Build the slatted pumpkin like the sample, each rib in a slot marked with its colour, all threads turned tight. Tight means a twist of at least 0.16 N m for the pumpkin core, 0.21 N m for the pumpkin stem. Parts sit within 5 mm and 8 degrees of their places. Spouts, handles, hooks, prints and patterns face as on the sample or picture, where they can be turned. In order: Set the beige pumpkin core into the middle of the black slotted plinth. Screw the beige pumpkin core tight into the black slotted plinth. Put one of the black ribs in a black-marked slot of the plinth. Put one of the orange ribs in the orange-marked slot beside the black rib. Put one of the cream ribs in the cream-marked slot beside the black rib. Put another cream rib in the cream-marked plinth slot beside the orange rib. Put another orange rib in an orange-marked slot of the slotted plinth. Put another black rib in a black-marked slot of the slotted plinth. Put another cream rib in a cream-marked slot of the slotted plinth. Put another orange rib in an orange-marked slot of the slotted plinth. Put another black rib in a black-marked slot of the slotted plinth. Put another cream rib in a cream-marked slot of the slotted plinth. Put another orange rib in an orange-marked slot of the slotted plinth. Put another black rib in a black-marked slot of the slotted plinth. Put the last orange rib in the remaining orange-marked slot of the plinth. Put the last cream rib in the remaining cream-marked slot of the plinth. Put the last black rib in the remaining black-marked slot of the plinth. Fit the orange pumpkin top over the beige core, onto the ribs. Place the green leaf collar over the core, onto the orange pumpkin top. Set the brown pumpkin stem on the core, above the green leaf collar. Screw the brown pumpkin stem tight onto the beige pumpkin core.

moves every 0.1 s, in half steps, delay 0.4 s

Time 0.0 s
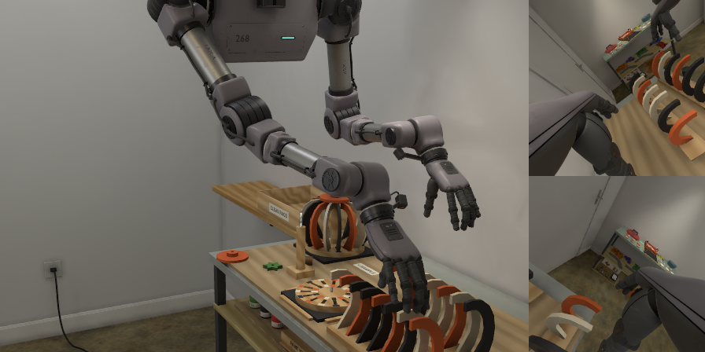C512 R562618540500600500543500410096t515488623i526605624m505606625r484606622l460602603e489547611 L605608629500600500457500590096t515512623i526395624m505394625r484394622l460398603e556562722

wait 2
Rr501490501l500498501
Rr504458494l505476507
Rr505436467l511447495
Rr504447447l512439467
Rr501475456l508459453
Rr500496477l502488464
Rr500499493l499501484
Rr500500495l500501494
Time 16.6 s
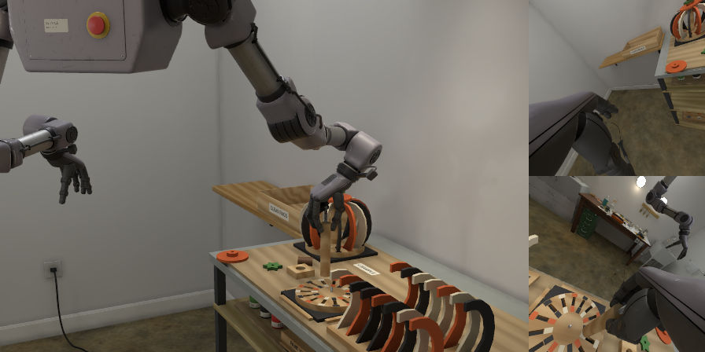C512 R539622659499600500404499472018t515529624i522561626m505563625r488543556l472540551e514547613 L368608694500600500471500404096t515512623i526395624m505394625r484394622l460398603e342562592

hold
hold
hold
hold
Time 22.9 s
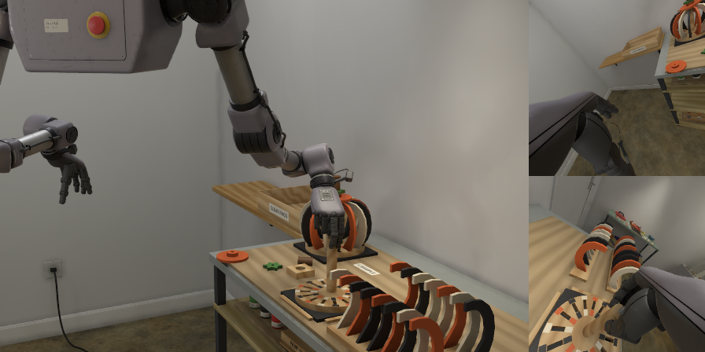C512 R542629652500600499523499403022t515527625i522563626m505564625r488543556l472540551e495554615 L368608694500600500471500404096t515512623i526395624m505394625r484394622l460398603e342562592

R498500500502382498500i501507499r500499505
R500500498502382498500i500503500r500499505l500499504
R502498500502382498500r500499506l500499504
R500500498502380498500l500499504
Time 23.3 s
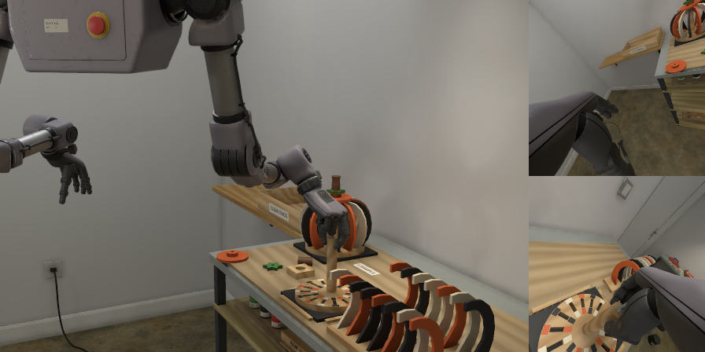C512 R542629652500600499584500446027t515525625i522567626m505567625r488543556l472540551e484563598 L368608694500600500471500404096t515512623i526395624m505394625r484394622l460398603e342562592

R500498500502384498500
R500498498502384498500l500499502
R500498498502386500500r500500501
R502498498502384500500t500501500
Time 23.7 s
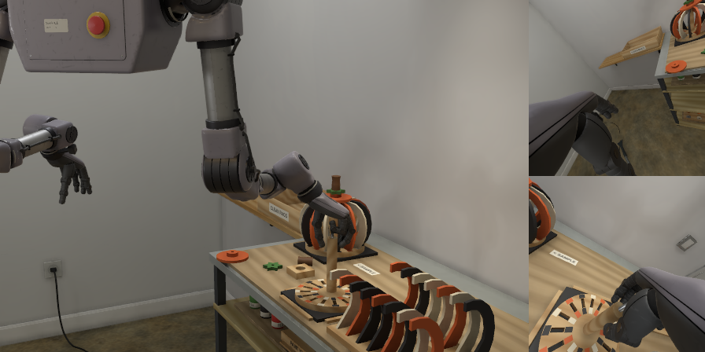C512 R541630652500600500597500526034t515522625i523572626m505571625r489540563l473538557e481567576 L368608694500600500471500404096t515512623i526395624m505394625r484394622l460398603e342562592

R502496502504388502500
R502496502504388502500
R502496500502386502500
R502496500502384502500
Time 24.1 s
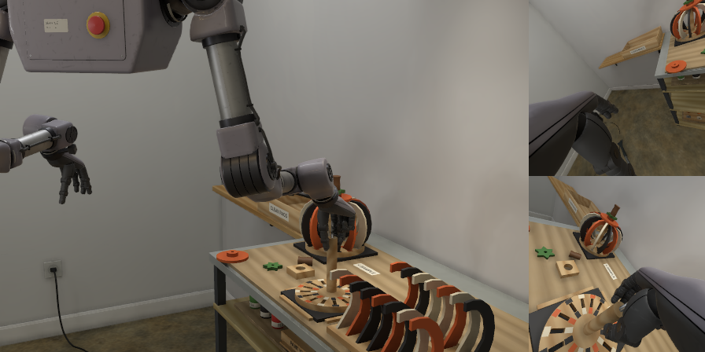C512 R541630651501600500548499588034t515522625i523571626m505571625r489540566l473537559e491564561 L368608694500600500471500404096t515512623i526395624m505394625r484394622l460398603e342562592

R500496502502382502500
R500496502500382502500
R500498502500382502500
R500496502500382502500
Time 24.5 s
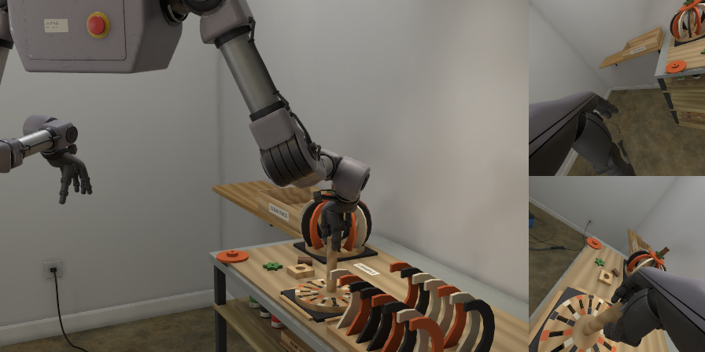C512 R541630651500600501472499596033t515523625i523571626m505571625r489540566l473537559e510558560 L368608694500600500471500404096t515512623i526395624m505394625r484394622l460398603e342562592

R498496502498382502500
R498498502498382500500t500502500i500497500m500499500
R500498502498390500500t500506500i499494500m500495500
R500496500498400500500i499493500
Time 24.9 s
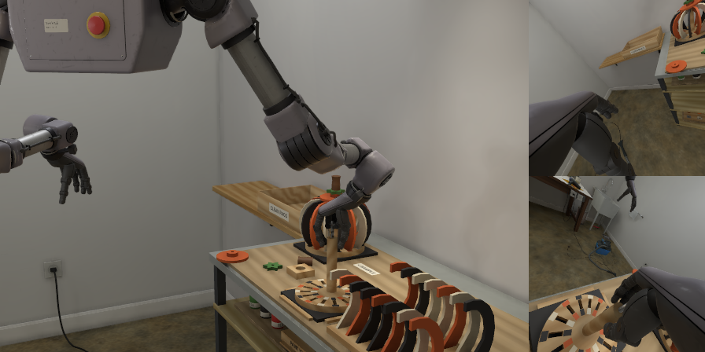C512 R542630651499600501411499545033t515523625i523571626m505571625r489540566l473537559e519554581 L368608694500600500471500404096t515512623i526395624m505394625r484394622l460398603e342562592

R500496500498418498500t500506500i499493500m500495500
R500498502498440498500t500505500i499493500m500494500
R500500500498462498500t500500499i500498499
Rm500494500
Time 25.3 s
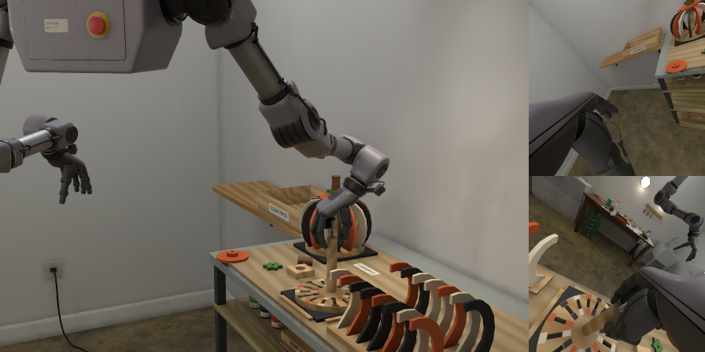C512 R542630651499600501405499468027t515526625i522567626m505568626r489540566l473537559e516548609 L368608694500600500471500404096t515512623i526395624m505394625r484394622l460398603e342562592

R500500500t500507498i499493498m500498499
Rt500513497i499491498m500497498r500500497l500500498
hold
R500500500500514500500r500500497l500500497
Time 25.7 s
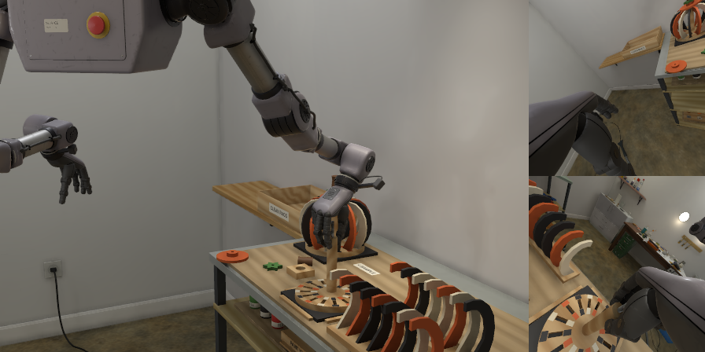C512 R542629652499600500423500436021t515528625i522565626m505563626r489540566l473537559e511544620 L368608694500600500471500404096t515512623i526395624m505394625r484394622l460398603e342562592

R500498500500534500500t501511498m500496498r500500497
R500498500500558502500r500500497l500500498
R498498500500580502500l500500498
R498498500500598502500t503512497r500500497l500500498
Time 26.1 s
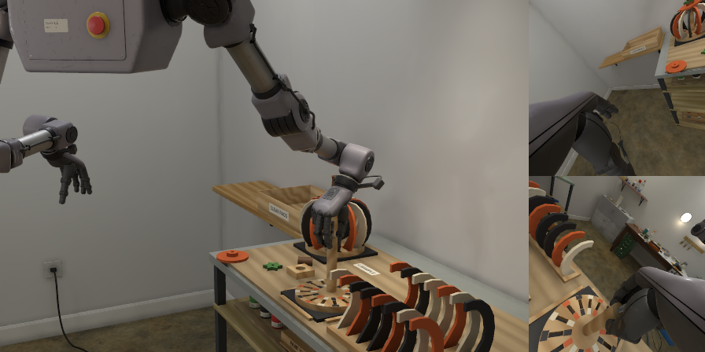C512 R542629652500600500423500436019t515529624i522564626m505563626r489540564l473537558e511544620 L368608694500600500471500404096t515512623i526395624m505394625r484394622l460398603e342562592

R498498500500610502500i499491498l500500498
R498498500502614502500t503514496m500495498r500501497l500501498
R498498498502614502500t503515496i499490497l500501498
R498498498502618502500r500501498
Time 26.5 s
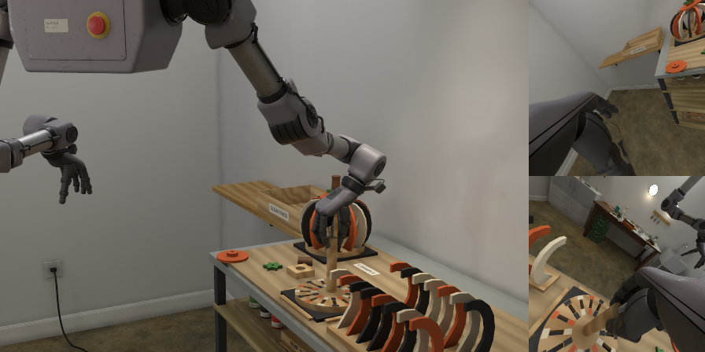C512 R542629652500600499403499476019t514529625i522563626m505563625r489540560l473537555e515547612 L368608694500600500471500404096t515512623i526395624m505394625r484394622l460398603e342562592

R500500500502618500500r500501499l500501498
R500498500504618500500r500501499
R500498500504616498500
R498498500502616498500
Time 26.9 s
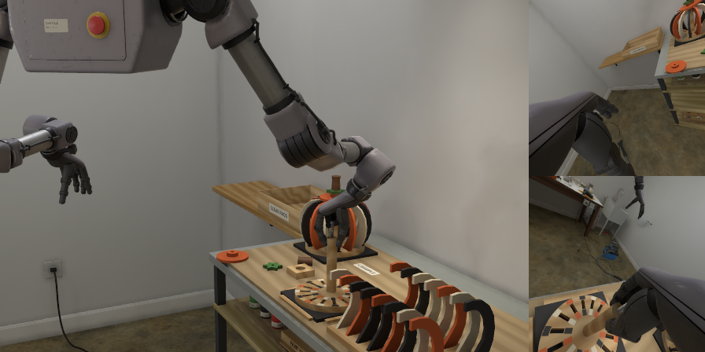C512 R541629651499600500415499553019t515529625i522563626m505563625r488541557l473538553e519554585 L368608694500600500471500404096t515512623i526395624m505394625r484394622l460398603e342562592

R498500502502612498500r500501499l500501500
R498500502500612498500
R498500502500612498500
R498500502500614496500
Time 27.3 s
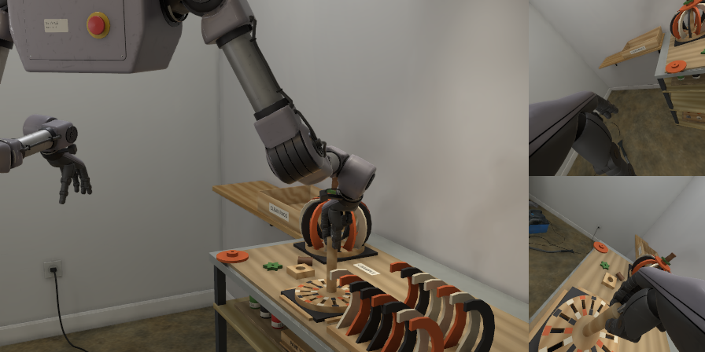C512 R542629651499600501481499598019t515529625i522563626m505563625r488542556l473539551e513557562 L368608694500600500471500404096t515512623i526395624m505394625r484394622l460398603e342562592

R498500502498616496500
R498500502498616498500
R498500502498616498500
R498500502498620498500
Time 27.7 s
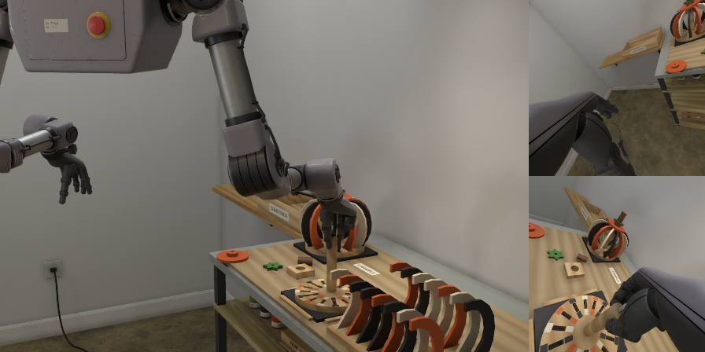C512 R542629652499600501556499583019t515529625i522563626m505563625r488543555l472540551e495563559 L368608694500600500471500404096t515512623i526395624m505394625r484394622l460398603e342562592

R498500502496618500500
R498500500496618500500
R498498500496618500500
R498498502496618500500
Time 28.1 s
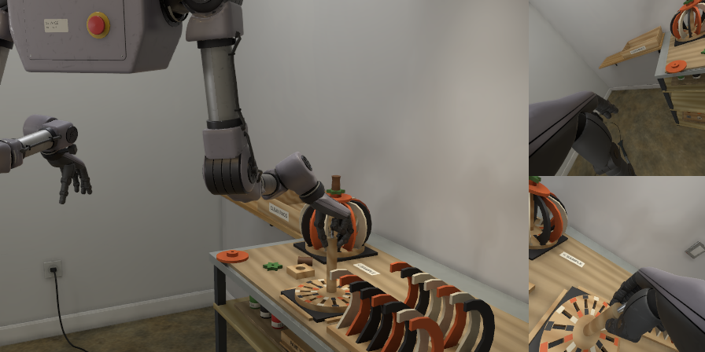C512 R542629652500600501599500516019t515530625i522563626m505563625r488543555l472540551e482567572 L368608694500600500471500404096t515512623i526395624m505394625r484394622l460398603e342562592

R500500502496616502500
R500500502498612502500
R500500500498604502500
R500500500498584502500
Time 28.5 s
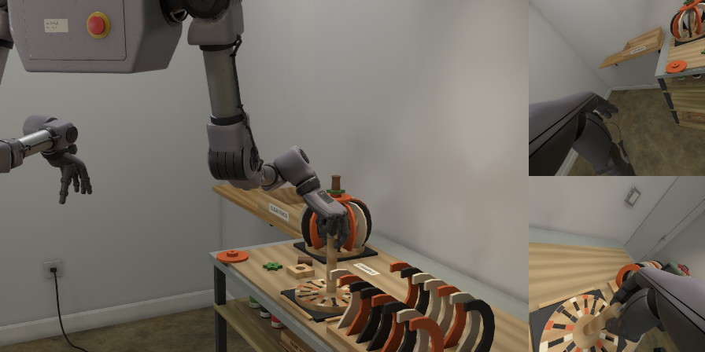C512 R542629652501600501579500438019t515530625i522564626m505563625r488543555l472540551e482564594 L368608694500600500471500404096t515512623i526395624m505394625r484394622l460398603e342562592

R500500500500566502500
R500500500500540502500
hold
hold
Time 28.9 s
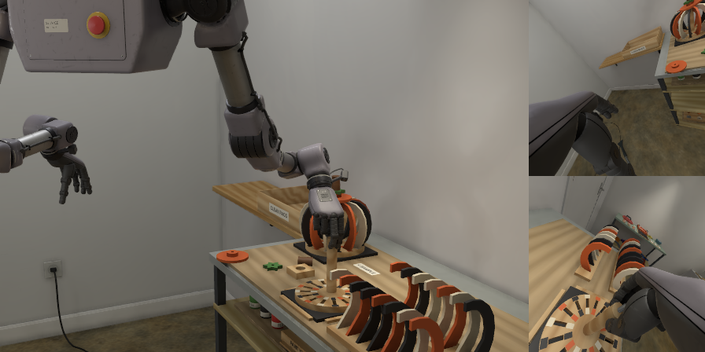C512 R542630652500600500515500401019t515530625i522563626m505563625r488543555l472540551e493556613 L368608694500600500471500404096t515512623i526395624m505394625r484394622l460398603e342562592

R500500502500500500500
hold
Rt503514496
R498502500500488500500t502507498i500495498m500498499
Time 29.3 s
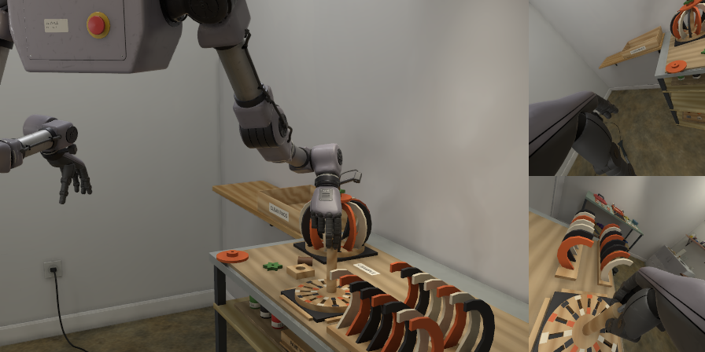C512 R542630652500600500491500400019t515530625i522563626m505563625r488543555l472540551e498551618 L368608694500600500471500404096t515512623i526395624m505394625r484394622l460398603e342562592

R498502500500472500500t500499500i500501500m500500501
R498504500500448500500m500501500
R498502500498426500500t499499500
R496502500498406500500t499499500i500500499m500501499
R498500500500394500500t500498500i500501500m500502500
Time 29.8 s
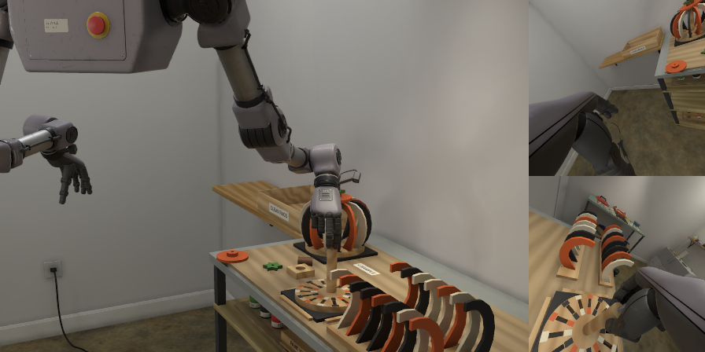C512 R542630652500600500496500400019t516529625i522564626m505563625r488543555l472540551e498551618 L368608694500600500471500404096t515512623i526395624m505394625r484394622l460398603e342562592

R498500498500388498500t500495500i500505500m500506500r500499501l500500501
R498500498502386498500t500494499i501507499m500507500r500499505l500499504
R498500498502384498500t500496499i501505499m500505500r500497506l500499504
R500500498502384498500i500502499m500501500r500497507l500499505
